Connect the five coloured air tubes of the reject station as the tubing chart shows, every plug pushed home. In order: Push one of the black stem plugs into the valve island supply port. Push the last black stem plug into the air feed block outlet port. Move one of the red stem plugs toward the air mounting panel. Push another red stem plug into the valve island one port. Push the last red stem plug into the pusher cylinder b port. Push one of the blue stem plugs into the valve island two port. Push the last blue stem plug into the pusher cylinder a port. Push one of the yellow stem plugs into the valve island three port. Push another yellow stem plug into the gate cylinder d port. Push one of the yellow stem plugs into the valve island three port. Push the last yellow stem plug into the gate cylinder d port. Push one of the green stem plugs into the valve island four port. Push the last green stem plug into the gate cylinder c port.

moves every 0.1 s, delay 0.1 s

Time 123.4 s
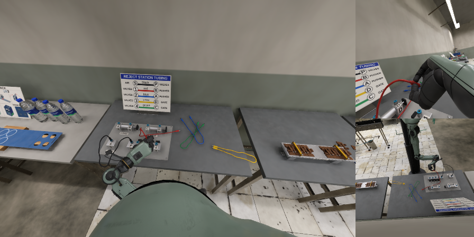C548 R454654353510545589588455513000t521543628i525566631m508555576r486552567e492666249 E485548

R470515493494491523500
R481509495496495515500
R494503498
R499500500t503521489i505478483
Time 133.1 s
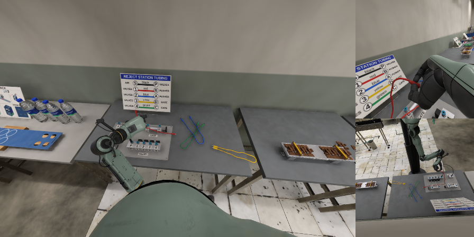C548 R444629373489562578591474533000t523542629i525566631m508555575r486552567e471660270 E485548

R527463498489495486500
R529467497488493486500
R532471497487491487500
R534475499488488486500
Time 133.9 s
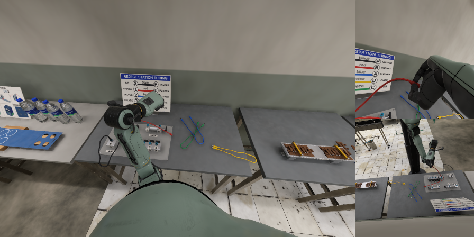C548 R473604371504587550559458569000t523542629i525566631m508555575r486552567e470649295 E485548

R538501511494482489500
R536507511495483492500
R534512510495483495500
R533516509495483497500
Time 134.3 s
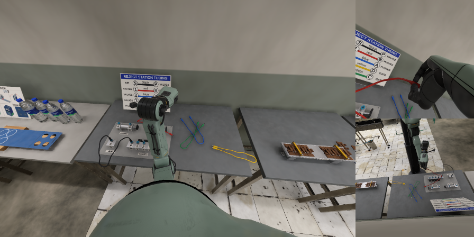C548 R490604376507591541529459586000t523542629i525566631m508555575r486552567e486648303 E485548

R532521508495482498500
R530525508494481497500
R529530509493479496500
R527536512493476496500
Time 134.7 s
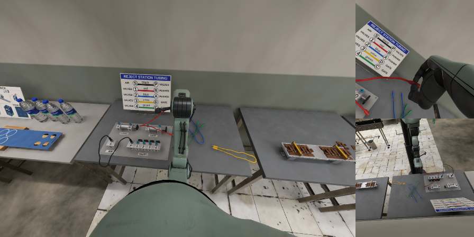C548 R504613379502594534501466594000t523542629i525566631m508555575r486552567e504649301 E485548

R524542516494475496500t503523487
R521547518495474496500
R515553521497474496500
R509556523498476497500
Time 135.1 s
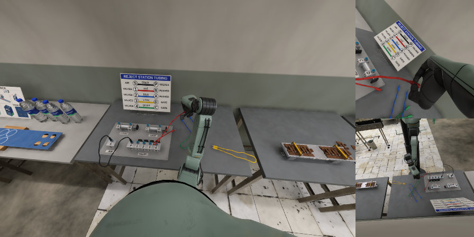C548 R515631385498597524463477590000t523542629i525566631m508555575r486552567e515650297 E485548

R504558522499477497500
R501559519500479497500
R497561516500480497500
R495561513500480498500
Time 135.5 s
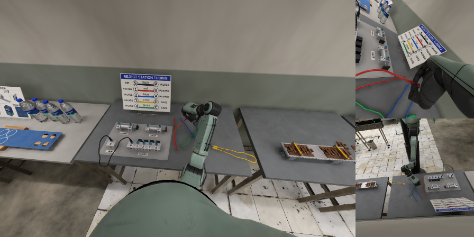C548 R518656394495598521432481571000t523542629i525566631m508555575r486552567e518650297 E485548

R491558509499480498500
R488555506497480497500
R487549503494482495500
R487541501491487493500
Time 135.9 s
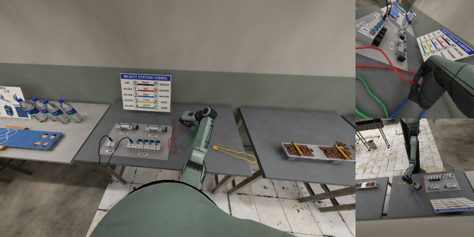C548 R515681399492598516413485546000t523542629i525566631m508555575r486552567e518647301 E485548

R491532499493492494500
R496523498497497497500
R498513499499499499500
Rt502522488
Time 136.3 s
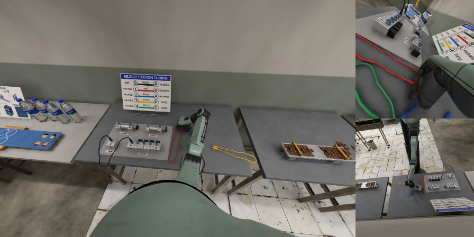C548 R512696398498600506406496535000t523542629i525566631m508555575r486552567e517643307 E485548

Rt501518491i504481486m500500499r500501499
Rt501513494i503485489m500500498r500501498
Rt500509496i502488492m500500499r500501499
hold
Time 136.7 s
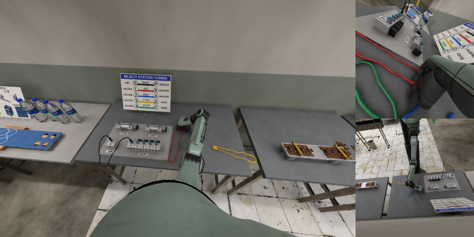C548 R511697398498600506406497534000t522542629i525566631m508555574r486552566e517643308 E485548

Rt501510496m500500501r500500501
hold
hold
hold
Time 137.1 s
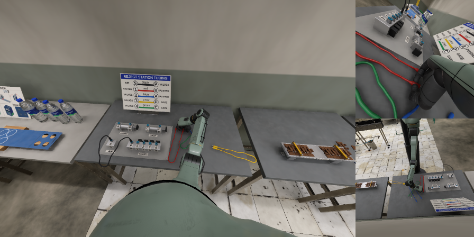C548 R511697398498600506406497534000t521542629i525566631m508555575r486552566e517643308 E485548

hold
hold
Rt501509497i502490493m500500501
Rt501504499i501496498
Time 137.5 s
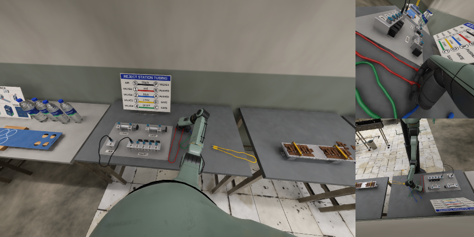C548 R511697398498600506406497534000t521542629i525566631m508555575r486552566e517643308 E485548

Rt500499500i501500500m500500499
Ri500501500m500500499
hold
Rt500499500i499501500
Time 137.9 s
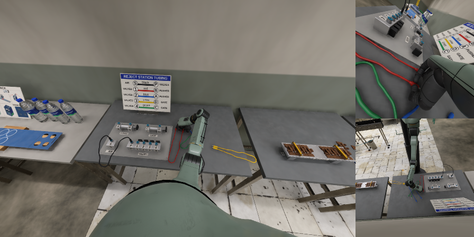C548 R511697398498600506406497534002t521540629i525567631m508555574r486552566e517643308 E485548

Rt500497500i499502500
Rt500494500i499507500m500499503r500499503
Rt501493500i499510499m500498508r500498506
Rt501496500m500498510r500499506
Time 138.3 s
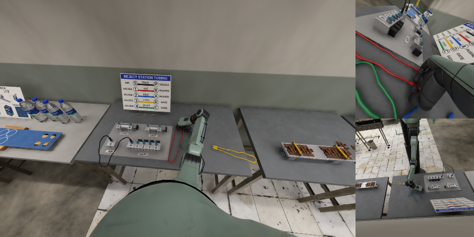C548 R511697398498600506406497534008t521536629i524572631m508554576r486552568e517643308 E485548

Rt501499500m500498509r500499506
Rt500501500m500500507r500499506
Rr500498505
Rt500501500m500501503r500498504
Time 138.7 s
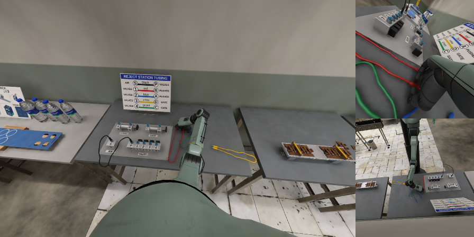C548 R511697398498600506406497534012t522534629i523578630m508552587r486550576e517643308 E485548

R500499500
R500497500
R500495500
R500489500
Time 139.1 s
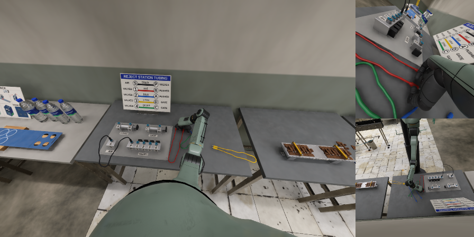C548 R511696398498600506406497534011t522535629i523578630m508552589r486548579e517643308 E485548

R500482500
R500478499500506501500
R499477498500513503500
R497480496501519505500
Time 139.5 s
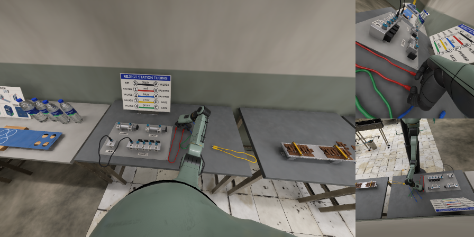C548 R511688398498600506409496541011t522535629i523578630m508553589r486548579e517643307 E485548

R496484496502524506500
R495489495501527507500
R495492494501527507500
R495494494501527506500
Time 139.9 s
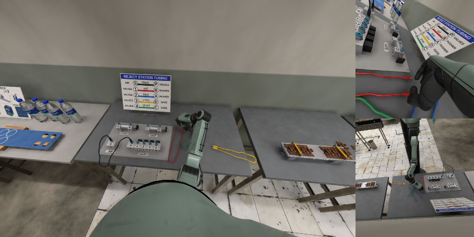C548 R509681396491599510431487571011t522535629i523578630m508553589r486548579e514651296 E485548

R494495494501527506500
R494496494502527506500
R494497494502527506500
R494497494502527506500
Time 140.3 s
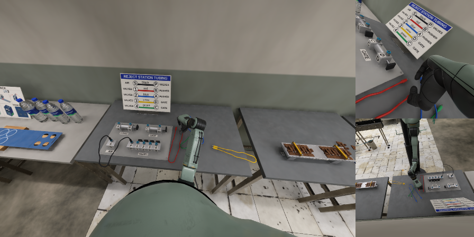C548 R507679394487598516467480592011t522535629i523578630m508553589r486548579e508659283 E485548

R494498494502527506500
R493499494501527506500
R493500494501527506500
R493500495501526506500
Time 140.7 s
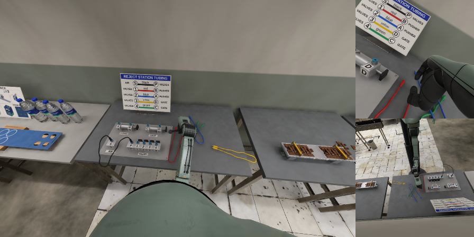C548 R504678392486596524510477597011t522535629i523578630m508553589r486548579e502663271 E485548

R493501495501526506500
R493502495501526505500
R494502495501526505500
R493502495501526506500
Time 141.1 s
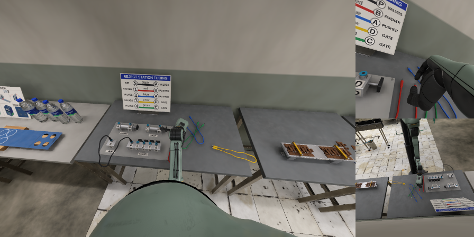C548 R501678390488594531549478584011t522535629i523578630m508553589r486548579e497664265 E485548

R493503495501527506500
R493504496501527506500
R493505497501527506500
R494505497500527506500
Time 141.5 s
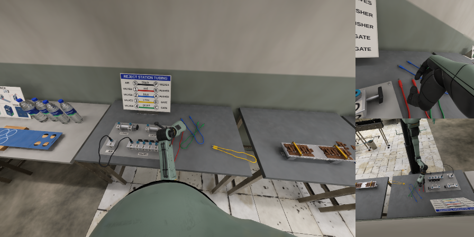C548 R499679388493592538581483556011t522535629i523578630m508553589r486548579e494664266 E485548

R494506497500527506500
R494508499500527506500
R494509500500527507500
R494511501500527507500
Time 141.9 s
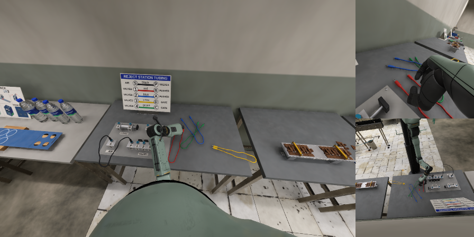C548 R496682387501591541598491518011t522535629i523578630m508553589r486548579e489662274 E485548

R495513502500526506500
R497515504499520505500
R499515506499512503500
R500510504
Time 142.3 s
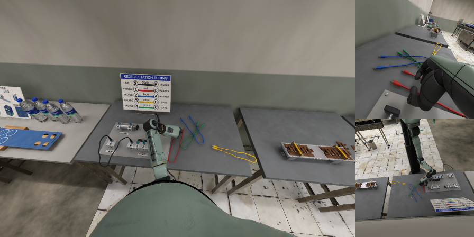C548 R495688388507591540599499483011t522535629i523578630m508553589r486548579e485657285 E485548

hold
hold
R502501510
R504503521
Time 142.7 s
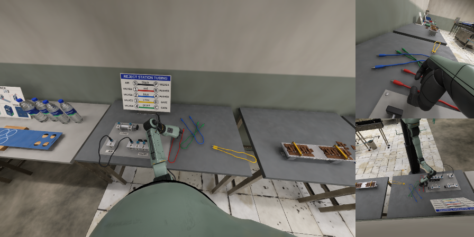C548 R495690390508591540598500482011t522535629i523578630m508553589r486548579e484657288 E485548

R505505525
R504507524
R504512519500499501500
R503516513
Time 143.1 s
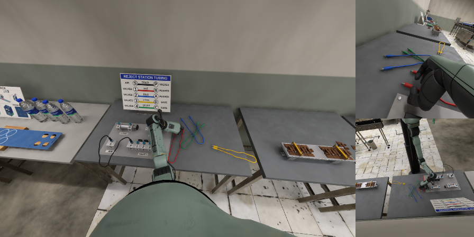C548 R497693400507592539598500482011t522535629i523578630m508553589r486548579e483652295 E485548

R501515507
R500510503
R500505500
R500503499
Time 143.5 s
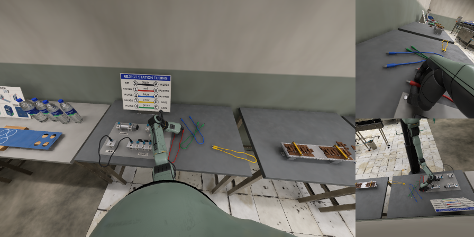C548 R498698403507592540598501482011t522535628i523578630m508553589r486548579e484650299 E485548

R500503499
hold
Rt499500500i500499500
Rt499504500i500495500
hold
Ri500495500
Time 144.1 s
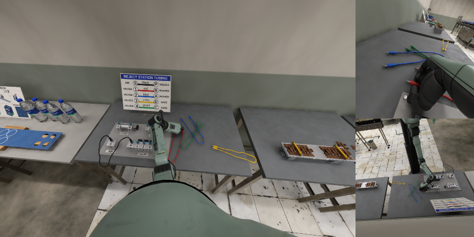C548 R498698403506591540598501482009t523536628i523576630m508553589r486548579e484651298 E485548

Rt499502501i500495500
Ri500495500
Rt499501500i500495500
Rt499503500i500495500
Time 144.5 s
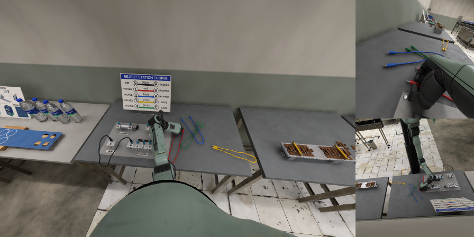C548 R498698403506591540598501482003t523540629i524570631m508553589r486548579e484651298 E485548

Rt499504500i500499500
Rt500503499i501496498
Rt501512493i502488492m500500497r500501497
Rt502520488i504480486m500500496r500500496
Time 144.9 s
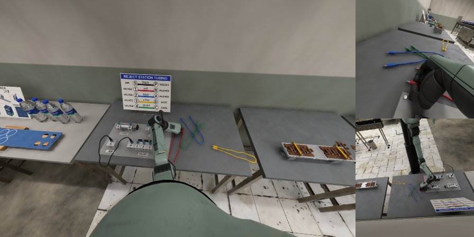C548 R498698403506591540598501482000t523542629i524568631m508553589r486548579e484651298 E485548

Rt503522487i505479486
Rt503523487i505478485m500500496r500500497
Rm500500496r500500497
Ri505478485m500500496r500501497
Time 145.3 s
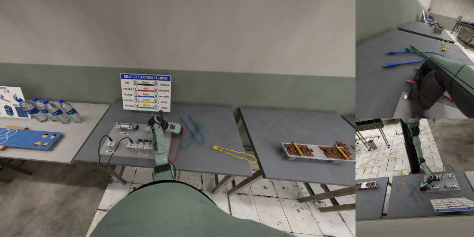C548 R498698403506592540598501482000t523542628i525567630m508553585r486548575e484651298 E485548

Rm500500496r500501497
R500500500m500500496r500501497
R500495500
R500488500500499499500t502521488i505479486m500500497r500501497
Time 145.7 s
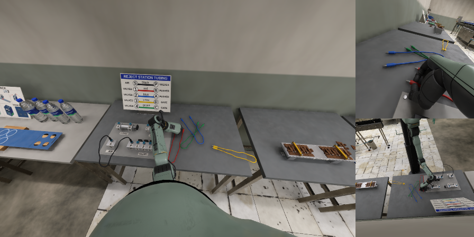C548 R498698403506592540598501482000t523543628i525567631m508553580r486549571e484651298 E485548

R502479500500495497500t502517491i504482489m500500497r500501497
R506474499499490494500t501513493i503486491m500501497r500501497
R510477498497485489500t501511494i503488493r500501498
R512483496496481484500t501514493i503486491m500501499r500502499
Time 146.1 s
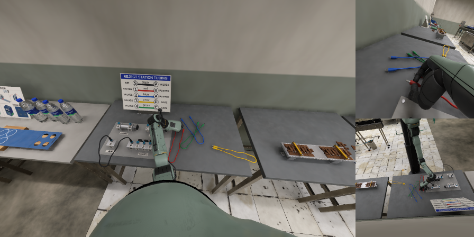C548 R499690403508592539599496491000t523542628i525567631m508553576r486551567e484652296 E485548

R513487495496480482500t501516491i502484489r500501500
R512487493495480482500t502519489i502481487
R509486491495480481500t503521488i504480486m500500501
R505486490495481481500t503523486i504478484
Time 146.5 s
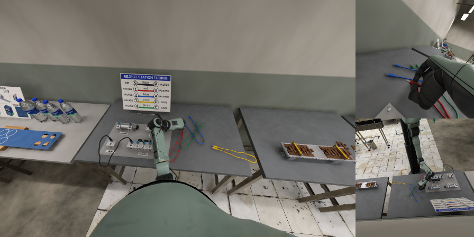C548 R505683400519591536593472521000t523542628i525567631m508554575r486552567e487657287 E485548

R498488490494481481500
R492489489494480481500
R486489487495479482500
R482489486495479483500
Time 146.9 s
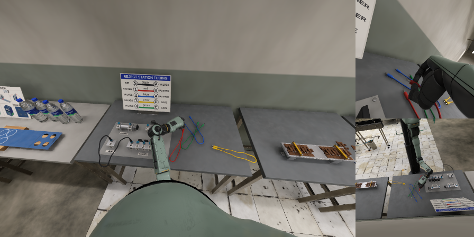C548 R505677396534587536571451551000t523543628i525567631m508554576r486552567e489662275 E485548

R477490486495479484500
R473490485496478484500
R468490483496478485500
R465489481497477485500
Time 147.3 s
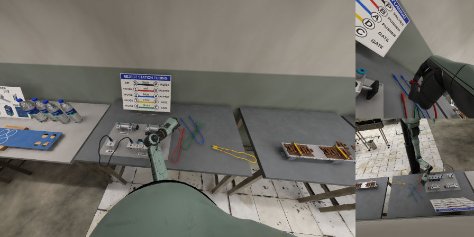C548 R495672390543579542536442573000t523543628i525567631m508554576r486552567e491665262 E485548

R462488478498477485500
R461487476499477486500
R461486476499476487500
R462485475499476486500
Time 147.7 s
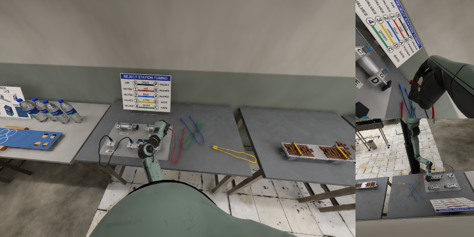C548 R479666381544571555495441580000t523543628i525567631m508554576r486552567e495666250 E485548

R464484475499476486500
R467483476498477486500
R470484480497478487500
R473485484496479488500
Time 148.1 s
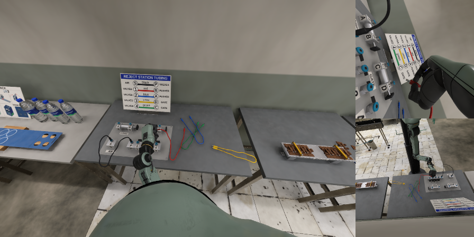C548 R463658370537562569454448572000t523543628i525567631m508554576r486552567e500666241 E485548

R476486489495479489500
R476487492494479490500
R475488493495477490500
R474490494497475490500
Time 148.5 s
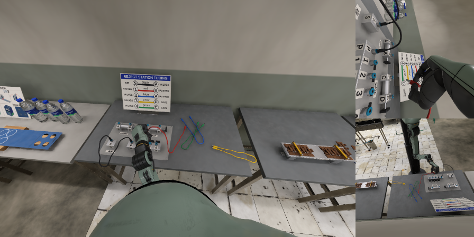C548 R451651365526561575425464555000t523543628i525567631m508554576r486552567e499666242 E485548

R475493494498475490500
R477496494500474490500
R480501495501474490500
R482505496502474491500
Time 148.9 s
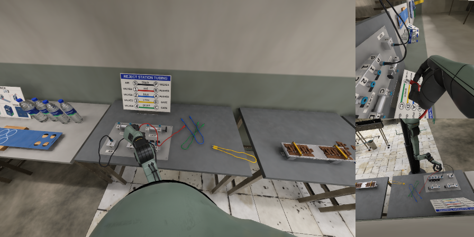C548 R439648362506559580405479523000t523543628i525567631m508554576r486552567e496666249 E485548

R484509498503473492500
R487513499504473494500
R491517500505473496500
R495521502505473498500
